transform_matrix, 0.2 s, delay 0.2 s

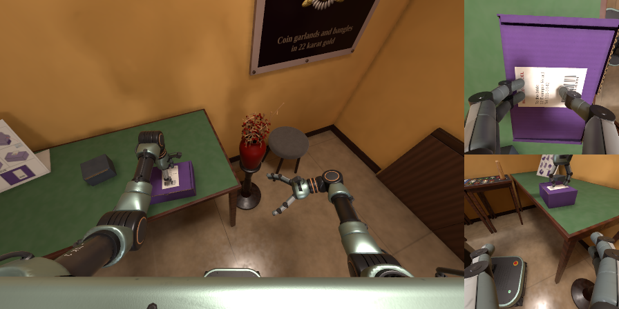R 447 -168 120, 0 91 -42, 100 0 0, 126, tips 0 -83 141, 12 82 142, -12 82 142. L 563 296 96, 2 1 -100, -98 -20 -2, 53, tips 0 36 145, 12 -35 146, -12 -34 146. Base. Head 0 53. Camera 129 0 817, 60 0 -80, 0 -100 0
right matrix: 0.002 1.000 -0.004 0.447 0.424 0.003 0.906 -0.168 0.906 -0.004 -0.424 0.120; gripper: 0.126; thumb: 0.000 -0.083 0.141; index: 0.012 0.082 0.142; middle: -0.012 0.082 0.142
left matrix: 0.203 -0.979 0.016 0.563 -0.979 -0.202 0.008 0.296 -0.004 -0.017 -1.000 0.096; gripper: 0.053; thumb: 0.000 0.036 0.145; index: 0.012 -0.035 0.146; middle: -0.012 -0.034 0.146
base: 0.000 0.000 0.000
head: 0.001 0.924

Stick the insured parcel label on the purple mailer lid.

right matrix: 0.001 1.000 -0.004 0.447 0.424 0.003 0.905 -0.168 0.905 -0.002 -0.424 0.120; thumb: 0.000 -0.084 0.141
left matrix: 0.202 -0.979 0.015 0.564 -0.979 -0.202 0.008 0.297 -0.004 -0.017 -1.000 0.101; gripper: 0.054; thumb: 0.000 0.035 0.145; index: 0.012 -0.035 0.147; middle: -0.012 -0.035 0.147
